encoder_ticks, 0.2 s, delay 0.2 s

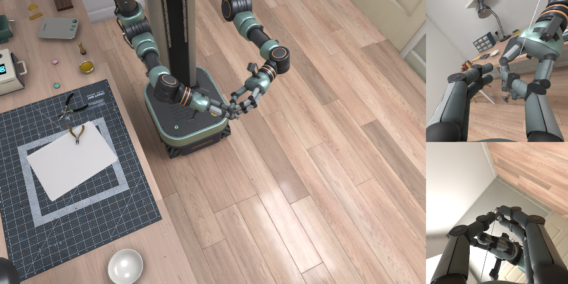R joints -5 -7 106 53 -62 158, 521 -28 114, 57 75 -33, -69 22 -69, 4, tips 0 -11 144, 12 12 146, -12 10 145. L joints 3 -8 97 70 -69 -19, 526 -19 163, 40 -91 -12, -80 -28 -53, 12, tips 0 15 146, 12 -15 147, -12 -15 147. Torso joints 692. Camera 995 -356 1027, -40 22 -89, 42 91 4
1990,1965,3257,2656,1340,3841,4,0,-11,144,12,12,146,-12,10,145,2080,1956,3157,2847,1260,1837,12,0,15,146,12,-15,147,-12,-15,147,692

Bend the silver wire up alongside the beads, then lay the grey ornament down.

1990,1964,3257,2654,1340,3842,0,0,6,137,12,-4,139,-12,-3,139,2068,1934,3166,2811,1259,1821,14,0,16,145,12,-14,146,-12,-14,146,692
